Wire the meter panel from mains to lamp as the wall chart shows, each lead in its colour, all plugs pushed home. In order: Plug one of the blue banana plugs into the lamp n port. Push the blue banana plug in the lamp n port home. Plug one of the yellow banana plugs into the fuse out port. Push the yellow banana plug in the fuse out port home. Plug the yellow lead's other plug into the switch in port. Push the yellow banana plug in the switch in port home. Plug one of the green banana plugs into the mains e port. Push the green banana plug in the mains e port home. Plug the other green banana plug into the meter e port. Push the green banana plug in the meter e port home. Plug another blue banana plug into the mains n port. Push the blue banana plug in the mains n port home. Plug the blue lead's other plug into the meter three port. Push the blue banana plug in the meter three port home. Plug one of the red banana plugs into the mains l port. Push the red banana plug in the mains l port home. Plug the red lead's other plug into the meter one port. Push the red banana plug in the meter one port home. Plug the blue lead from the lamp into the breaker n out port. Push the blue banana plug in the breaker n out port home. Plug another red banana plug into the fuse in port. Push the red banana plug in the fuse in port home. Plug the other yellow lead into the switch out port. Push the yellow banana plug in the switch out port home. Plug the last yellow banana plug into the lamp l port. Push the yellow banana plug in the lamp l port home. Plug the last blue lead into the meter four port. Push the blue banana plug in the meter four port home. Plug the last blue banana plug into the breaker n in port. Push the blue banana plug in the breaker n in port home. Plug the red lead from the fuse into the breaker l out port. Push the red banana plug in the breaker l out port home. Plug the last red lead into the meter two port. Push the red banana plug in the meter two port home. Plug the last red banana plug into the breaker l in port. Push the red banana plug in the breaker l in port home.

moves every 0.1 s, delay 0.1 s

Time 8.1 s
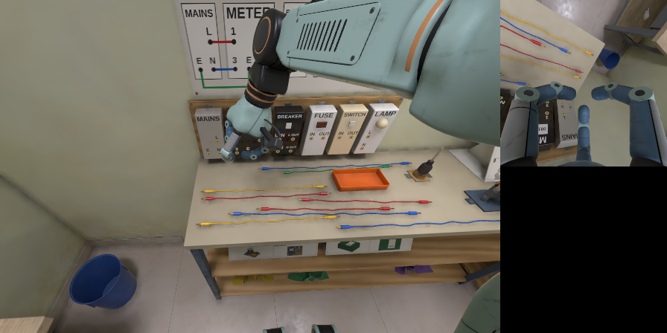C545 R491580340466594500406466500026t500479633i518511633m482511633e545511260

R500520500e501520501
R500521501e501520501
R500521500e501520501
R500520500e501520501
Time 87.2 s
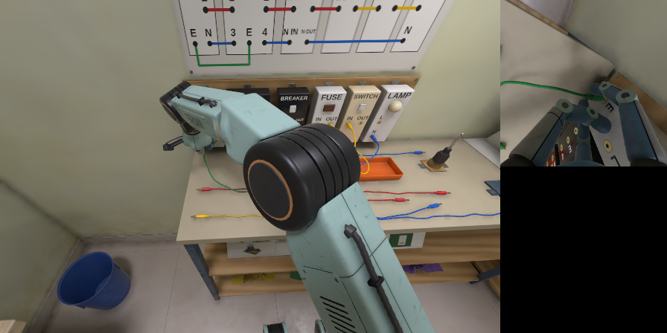C545 R459612383498591541495459591028t500529603i517510646m483509647e513542289

Ri484491491m516491491
Ri484491491m516491491
Ri484491489m516491489
Ri484493489m516493489
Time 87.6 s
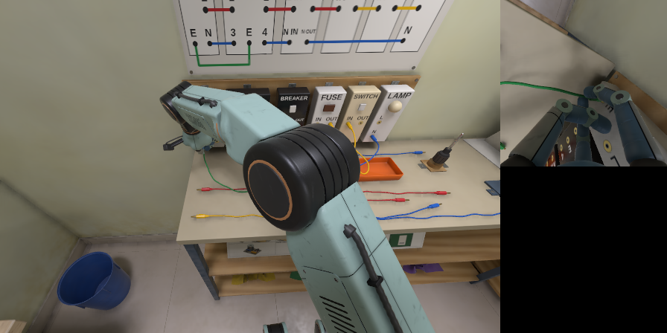C545 R460613383498591541495459591015t500529602i509503643m491503643e513542289

Ri483495489m516494489
Rt500500499m516496490
Rt500499498i484497490
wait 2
R499500503
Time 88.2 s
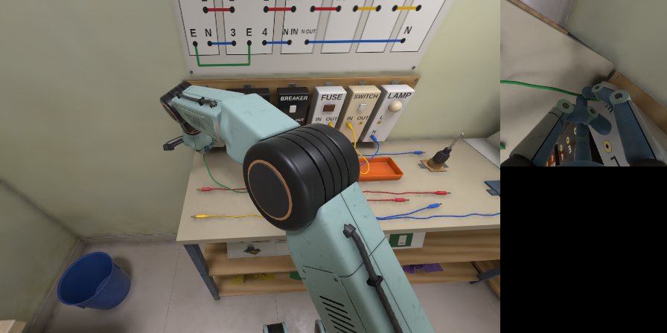C545 R460613383498591541495459591014t500528600i508501643m492501642e513542289

R499500507
R499500512
R498501516
R498500517
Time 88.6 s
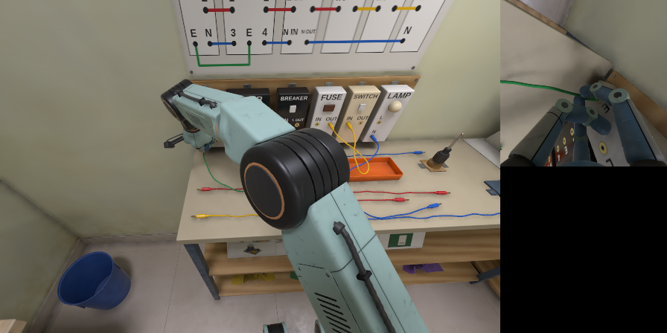C545 R459613387498591541495459591016t500528601i508495640m491494640e511547293

R499501516
R500501512t500500499i485506494m516507494
Ri485508495m517508495
R500502508
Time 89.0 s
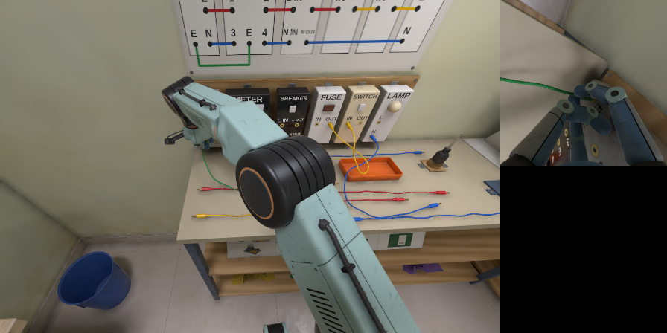C545 R458612390498591540495460591021t500528600i507489637m491489638e510550295

hold
Rt500500501
R501501509
R502501510
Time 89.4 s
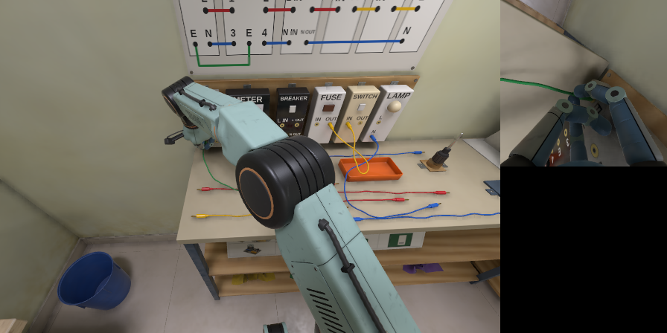C545 R458612390498591540495459591021t500528600i507489637m491488637e510550295

hold
hold
R501502500
R502502495
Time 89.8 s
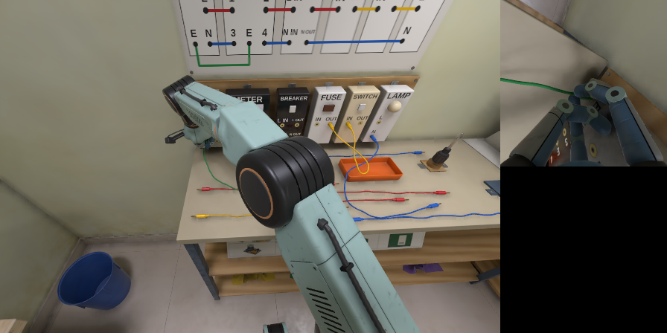C545 R459612391498591541495459591020t500527601i508489637m491489638e510551295

R502501496500500500500
R501501499
hold
hold
Ri506504503m495504502
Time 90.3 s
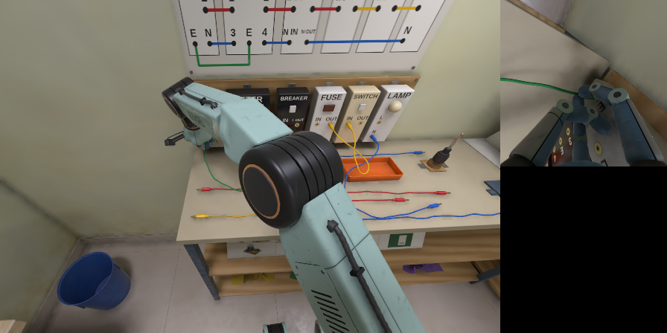C545 R459612388498591541495459591015t500528601i508496640m492495641e512547293

Rt500501501i510505501m492504499
Rt500501502i508505500m492504499
Ri508505499m492504499
R500500500i508508504m492508504
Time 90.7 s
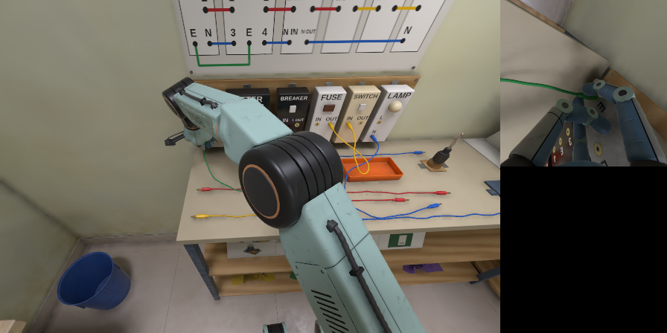C545 R459613388498591541495459591023t500528602i516500640m485499640e512547293

Rt500499498i502507505m498508505
Ri497505504m502506504
Ri496503503m503504503
hold
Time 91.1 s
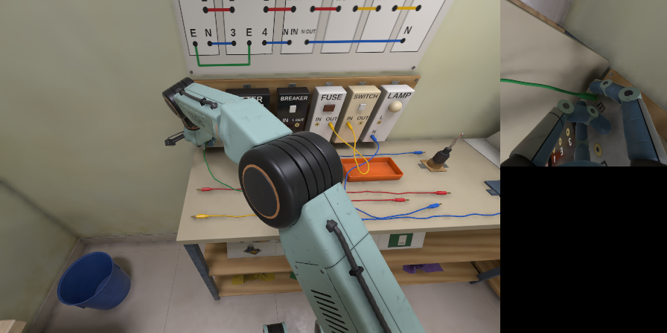C545 R459613388498591541495459591030t500528601i519508645m481507644e512547293

Ri499501501
Rt500500501
Rt500501501
R500499499t500501502
R500494493
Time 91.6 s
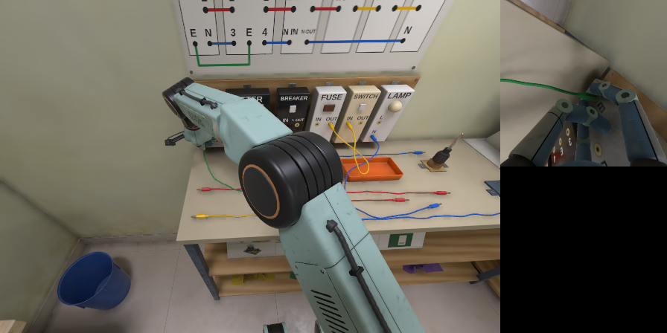C545 R459612388498591541495459591028t500528601i517509646m483509646e512547293

R503489486
R515488483501500500500
R529490486
R542497495501500500500
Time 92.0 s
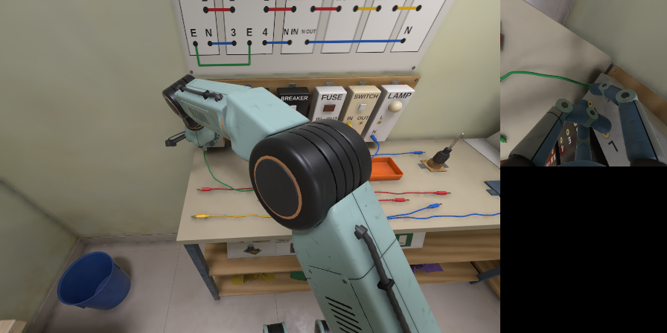C545 R466608382498591542495458591029t500529603i517509646m483509646e518536287

R549505504502500500500
R552507507502500500500
R553507507502501500500
R551507507503501500500
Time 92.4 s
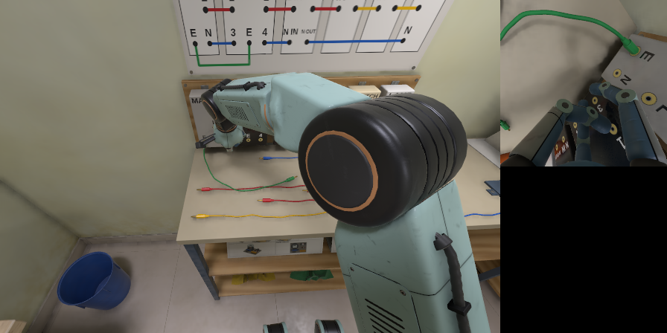C545 R488610384498589545496455589029t500529603i517509646m483509646e530529283

R550508508503500500500
R548509507502500500500
R544509506502501500500
R534508504
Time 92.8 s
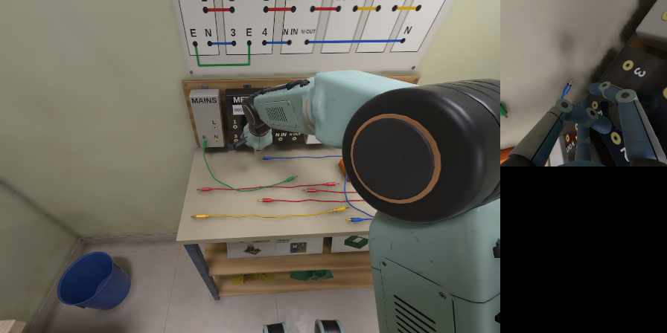C545 R507614387497588548496452587029t500529603i517509646m483509646e536526282

R522506503501500500500
R511504502
hold
hold
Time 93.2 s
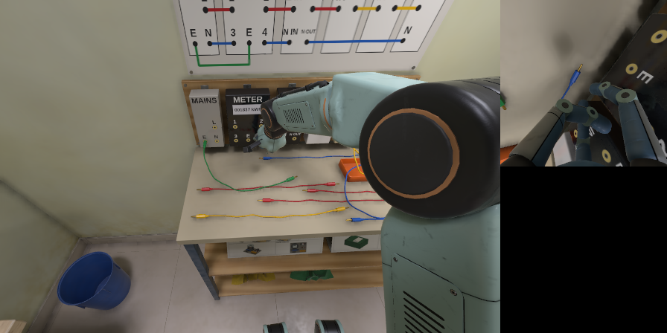C545 R516616388497587550496450587029t500529603i517509646m483509646e540525282

hold
hold
hold
hold
R500507501
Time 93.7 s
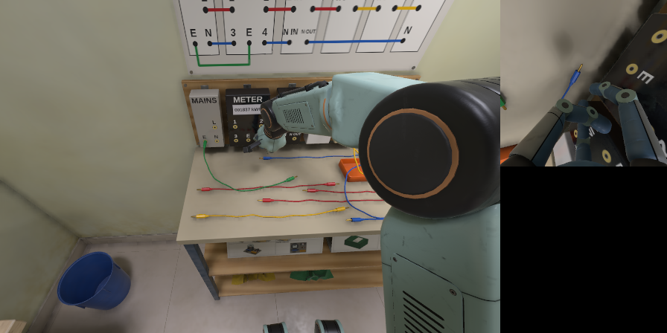C545 R516616388497587549496450587029t500529603i517509646m483509646e540525282

R499516503
R499524505500499500500
R499527505
R499521504
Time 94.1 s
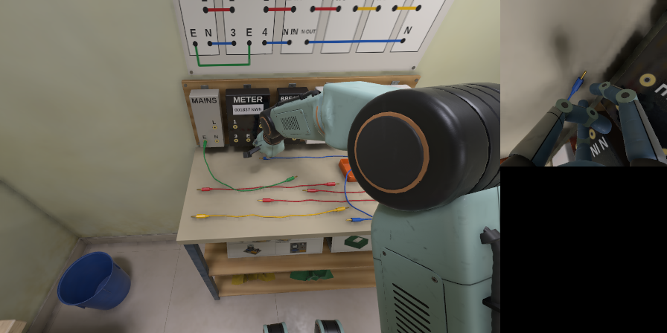C545 R515625390497587549495451587029t500529603i517509646m483509646e539529286

R500514502
R501506493499500500500
R501502483498499499500
R501499477497499499500
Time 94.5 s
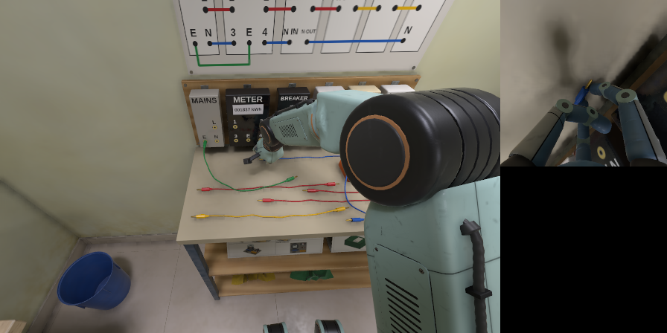C545 R515629387497588548495452587029t500529603i517509646m483509646e539529286

R501499476496500500500
R502500475496500500500
R502500475496500500500
R502499475496500500500
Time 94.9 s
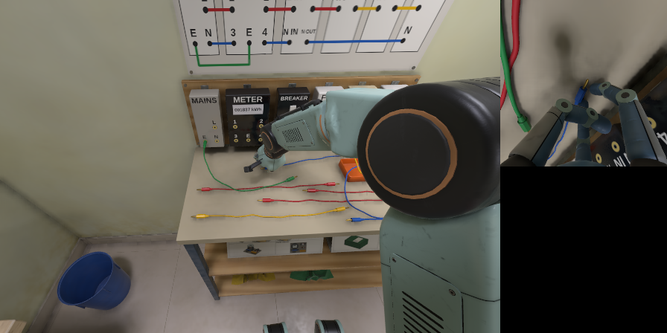C545 R516629376497590543494456590029t500529603i517509646m483509646e540524280

R502499476496500500500
R501496482497500500500
R500491489498500499500
R500480496498500499500
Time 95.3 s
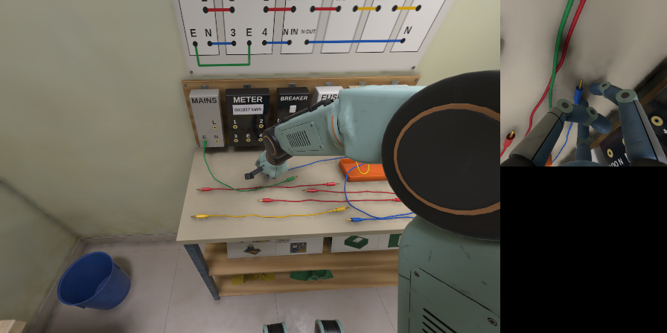C545 R517627368498592540494460591029t500529603i517509646m483509646e541520275

R500470501
R500472502
R499481501
R499490501
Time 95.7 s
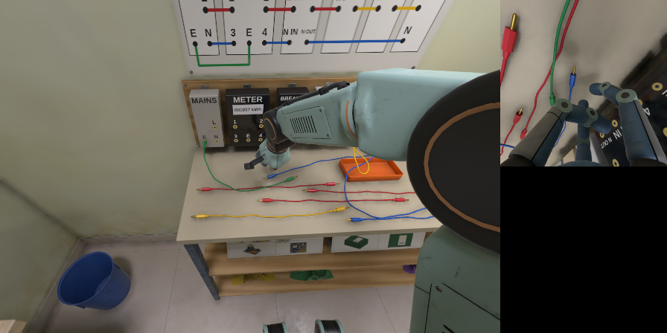C545 R517616368498592539494461592029t500529603i517509646m483509646e543518272

hold
hold
hold
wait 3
R502501499500505500500t500475523i493497486m506497487
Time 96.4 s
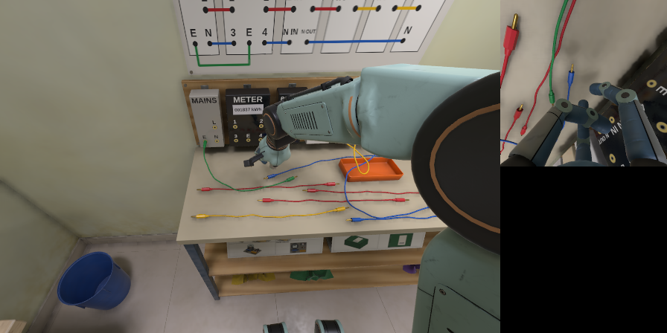C545 R517615368498592539494461592029t500529603i517509646m483509646e543517271

R504501499500510500500t500455530i500501487m498502489
R506501498500513500500t500459523m498502489
R508501498499516500500t500477510i505503497
R508501498499517500500t500490503i502501499
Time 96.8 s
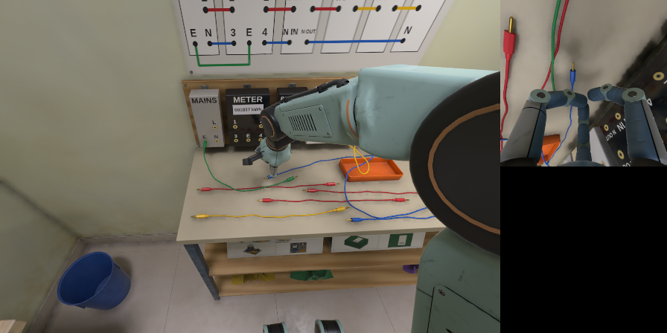C545 R519615368504592538509461592017t500487631i515509634m484509634e542518271

R507501498499517500500
R507501498499517500500t500498499
R507501498500517500500t500500499
R508502497500517500500
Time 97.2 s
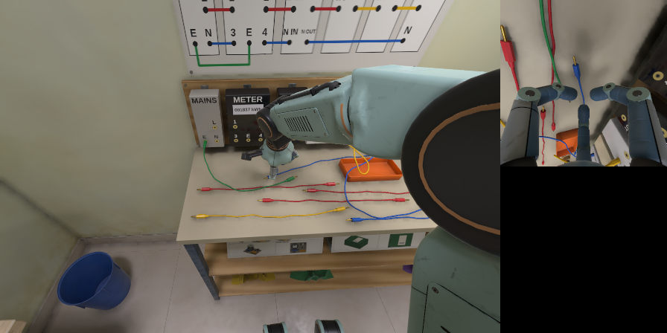C545 R522616367513593535533463587022t500481633i516510633m483510632e541518272

R508502497499517500500
R507501498499517500500
R507501499499517500500
R508501498499516500500
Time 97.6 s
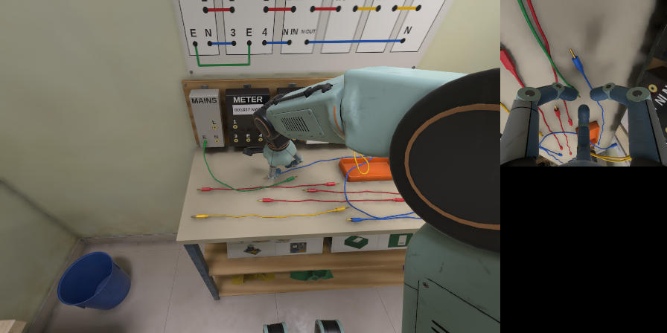C545 R526616366520593530552464577022t500481632i516510633m483510632e541519274

R508501498500516500500
R508501498500517500500
R508501498499517500500
R507501498499517501500
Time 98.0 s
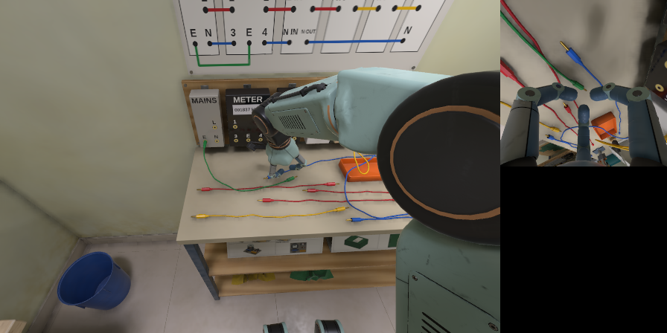C545 R529617364527593524570464562022t500481632i516510633m483510632e540521276

R507502498500516501500
R506501499500513500500
R504501499500509500500
R502501500500505500500
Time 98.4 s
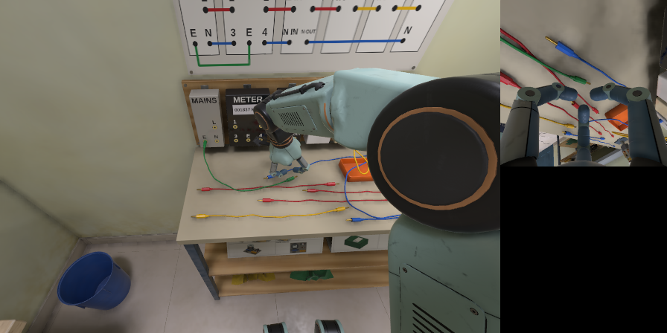C545 R532617363530594516583465544022t500481632i516510633m483510632e540523278

R501500500
hold
hold
Rt500509506
Rt500513502
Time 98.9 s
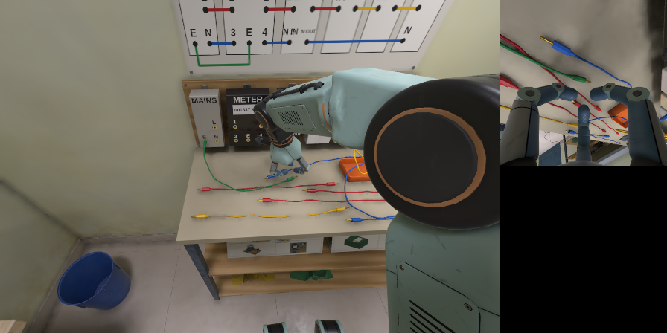C545 R533617363531594515585466540022t500482633i516510633m483510632e540523279

Rt500519492
Rt500521487
Rt500520485
Rt500518483
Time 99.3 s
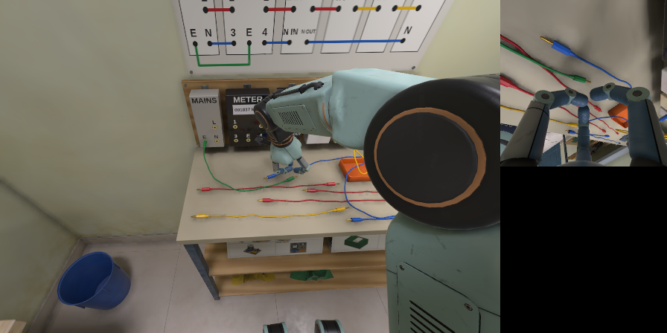C545 R533617363531594515585466540011t500502628i516510633m483510632e540523279

Rt500516482
Rt500514483
hold
hold
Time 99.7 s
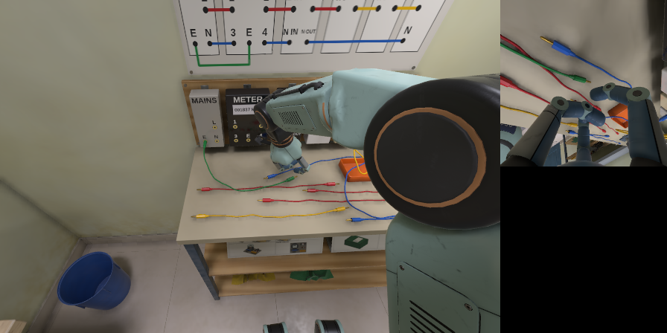C545 R533617363531594515585466540025t500524607i516510633m483510632e540523279

R499508500500499500500
R499516500
R499523500500499500500
R498526499t500500501
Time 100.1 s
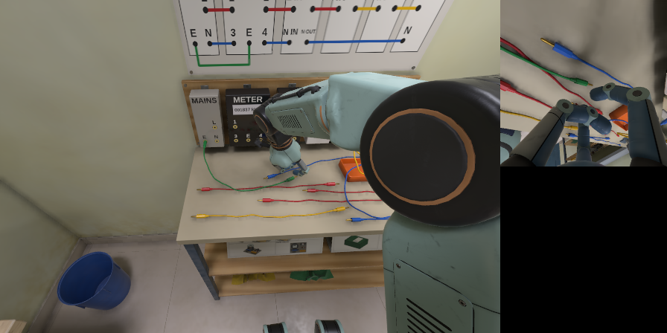C545 R533622363531594515585466541028t500528601i516510633m483510632e539525281

R498523499500499500500
R499516500
R500510500
R500506500t500500498
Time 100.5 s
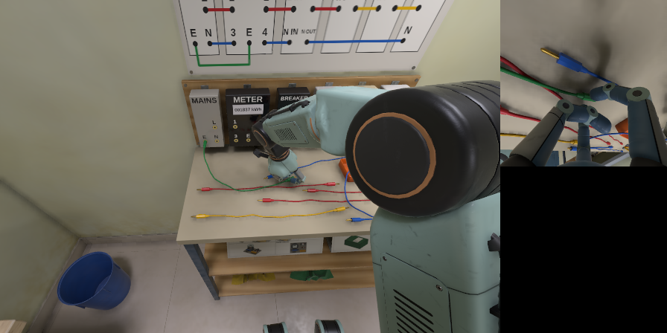C545 R532631363531594515584466542028t500528602i516510633m483510632e538527284

hold
hold
hold
Ri493495502m507496502
Rt500500501i488493492m511493493
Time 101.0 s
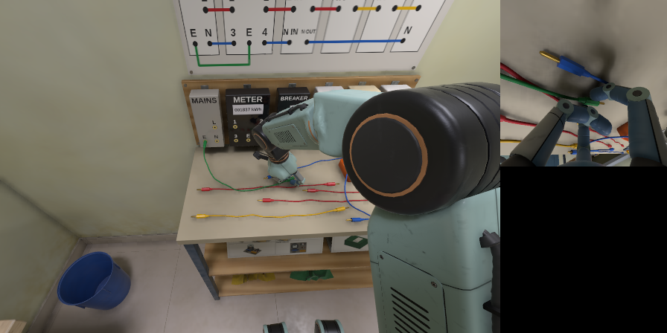C545 R532632363531594516584466542028t500528600i516510633m483510632e538527284

Rt500500502i487492490m513493490
Ri487493489m513493489
Ri486496489m514496489
Ri485499489m515499489
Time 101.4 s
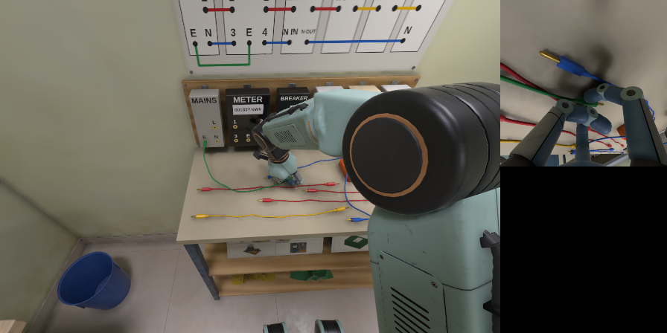C545 R532632363531594516584466542018t500528602i511502629m488503629e538527284

Rt500500498i485501489m516501489
hold
hold
hold
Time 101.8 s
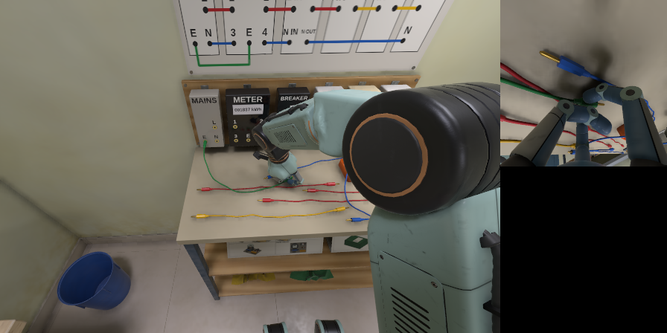C545 R532632363531594516584466542018t500528601i511502629m489503629e538527284

R500490500
R499479500500498500500
R494474502500493501500
R489475504499488501500
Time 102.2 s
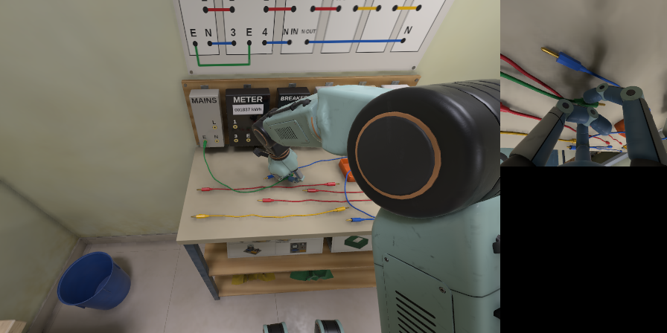C545 R532627363530594516584466543018t500528600i511502629m489504629e538525282

R485482506499484501500
R483491506499483501500
R483495506499483501500
R484497506499482501500
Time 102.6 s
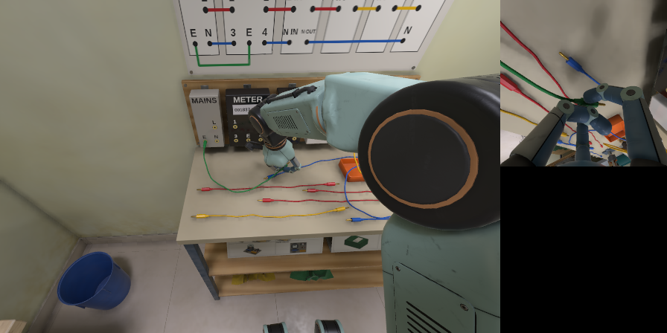C545 R526620366525595521573467561018t500528600i511502629m489504629e538523279

R484498506499482501500
R484498506500483501500
R484497506500483501500
R484497506499482501500
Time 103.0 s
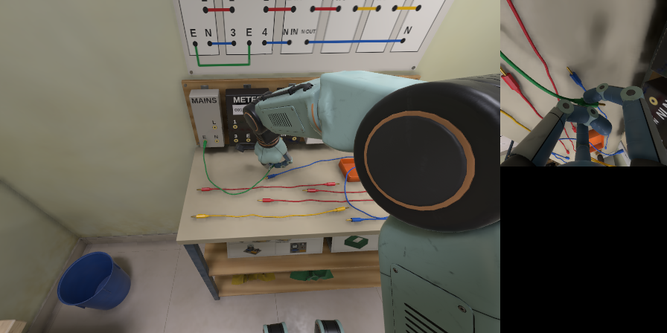C545 R518619368518595526554469578018t500528600i511502629m489504629e537523279

R484498506499482501500
R484498506499483501500
R484497506499483501500
R484498506498482501500
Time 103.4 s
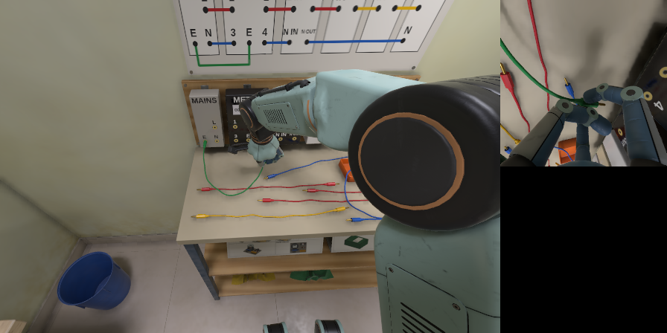C545 R511617371510596528531470590018t500528600i511502629m489504629e536524280

R484498508499482500500
R484498511499483500500
R485497518499485501500
R487498525499488501500
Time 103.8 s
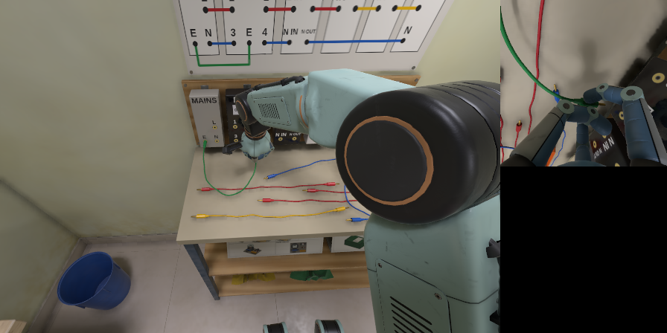C545 R503616375502596528506472596018t500528600i511502629m489504629e535527283

R493500523500493500500
R497501516
R500500508
hold
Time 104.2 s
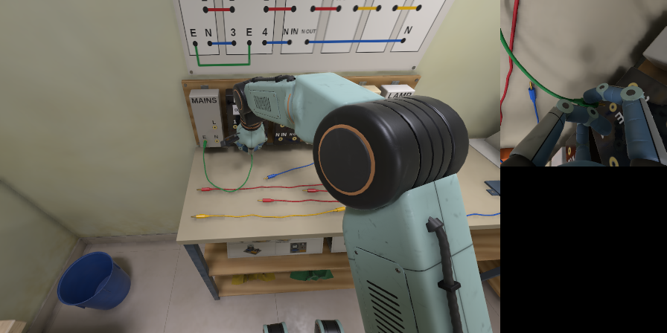C545 R500616384499596527495473596018t500528600i511502629m489504629e532533289

hold
hold
hold
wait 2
R498499501499505500500
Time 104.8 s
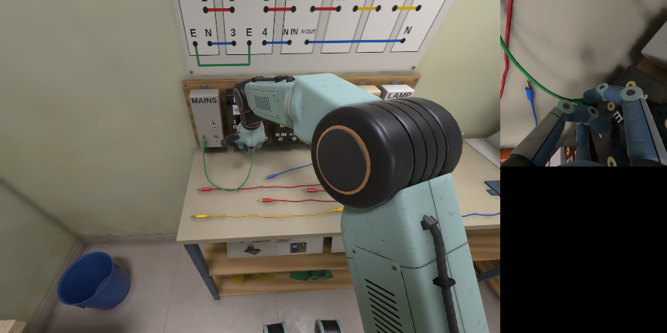C545 R500616385499596527495473596018t500528600i511502629m489504629e532533290

R497499503498509500500
R497500504499507500500
R499501504
R500500503
